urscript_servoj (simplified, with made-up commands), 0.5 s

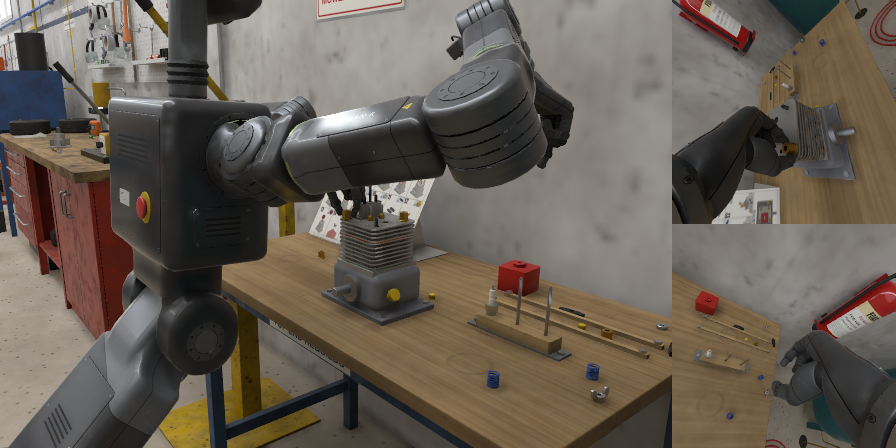R joints 149 78 -114 119 -96 89 -128, 412 -376 1113, 0 0 -100, 97 -26 0, 15, tips 15 26 124, 15 68 125, 6 43 74, -10 41 66, -21 40 59. L joints 97 40 -85 133 66 -67 28, 370 34 968, 23 11 -97, -40 91 1, 7, tips 15 -32 125, 16 -64 126, 6 -43 74, -10 -40 66, -21 -39 60. Torso joints 252. Base. Camera -352 -892 1233, 58 78 -24, 80 -60 -1
right: servoj([2.5995, 1.3627, -1.9867, 2.0698, -1.6803, 1.5511, -2.2266])
right: rq_move(216)
right: set_thumb([0.015, 0.026, 0.124])
right: set_index([0.015, 0.068, 0.125])
right: set_middle([0.006, 0.043, 0.074])
right: set_ring([-0.010, 0.041, 0.066])
right: set_little([-0.021, 0.040, 0.059])
left: servoj([1.6956, 0.6924, -1.4917, 2.3280, 1.1525, -1.1706, 0.4921])
left: rq_move(237)
left: set_thumb([0.015, -0.032, 0.125])
left: set_index([0.016, -0.064, 0.126])
left: set_middle([0.006, -0.043, 0.074])
left: set_ring([-0.010, -0.040, 0.066])
left: set_little([-0.021, -0.039, 0.060])
set_torso([0.252])
set_base([0.000, 0.000, 0.0000])

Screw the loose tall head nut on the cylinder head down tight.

right: servoj([2.5998, 1.3630, -1.9863, 2.0693, -1.6804, 1.5508, -2.2274])
right: set_index([0.015, 0.067, 0.125])
left: servoj([1.7055, 0.7497, -1.5153, 2.2610, 1.3677, -0.9965, 0.0560])
left: rq_move(255)
left: set_thumb([0.017, -0.050, 0.119])
left: set_index([0.018, -0.047, 0.120])
left: set_middle([0.006, -0.043, 0.070])
left: set_ring([-0.010, -0.040, 0.062])
left: set_little([-0.020, -0.039, 0.055])
set_base([0.000, 0.000, 0.0003])
